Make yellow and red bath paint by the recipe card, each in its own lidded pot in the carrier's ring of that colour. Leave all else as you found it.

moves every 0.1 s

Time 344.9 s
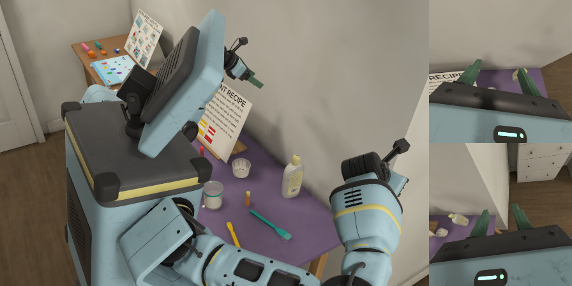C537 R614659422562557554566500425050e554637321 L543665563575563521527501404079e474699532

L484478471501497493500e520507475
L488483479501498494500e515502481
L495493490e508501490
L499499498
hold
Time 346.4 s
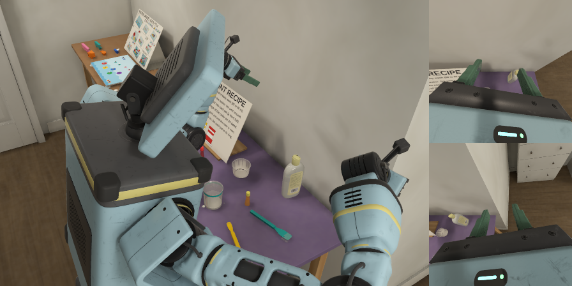C537 R613659422562557554566500425050e554637321 L539659555578557524529500404079e480701524

hold
hold
hold
hold
hold
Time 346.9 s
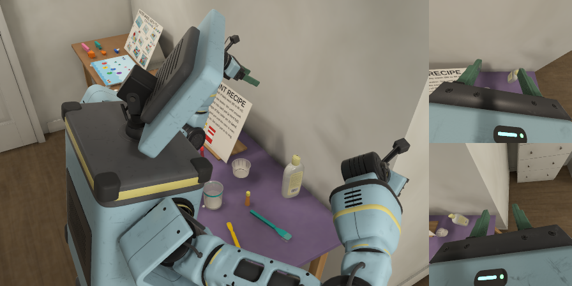C537 R613659422562557554566500425050e554637321 L539659555578557524529500404079e480701524

done
